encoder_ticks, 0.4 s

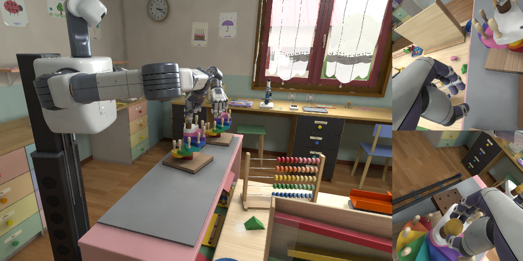R joints 98 15 -97 91 124 -54 -35, 449 105 1024, -10 1 -99, -21 98 3, 23, tips 15 28 124, 24 66 126, 6 66 124, -10 43 56, -22 42 51. L joints 58 48 -39 84 94 -88 -49, 577 273 1001, 0 0 -100, -24 97 0, 22, tips 15 -28 124, 23 -65 125, 6 -65 126, -10 -40 66, -22 -39 60. Torso joints 696. Base. Camera 513 -939 1322, -3 95 -32, 100 3 1
3163,2223,941,3080,3456,1431,1648,23,15,28,124,24,66,126,6,66,124,-10,43,56,-22,42,51,2706,2596,1609,3002,3118,1041,1485,22,15,-28,124,23,-65,125,6,-65,126,-10,-40,66,-22,-39,60,696,0,0,2048

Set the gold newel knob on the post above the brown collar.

3206,2249,891,3152,3385,1542,1837,8,16,42,120,22,57,123,6,62,123,-11,43,56,-22,42,51,2704,2596,1609,3001,3117,1043,1484,22,14,-28,124,23,-65,125,6,-65,126,-10,-40,65,-21,-39,59,696,0,0,2048
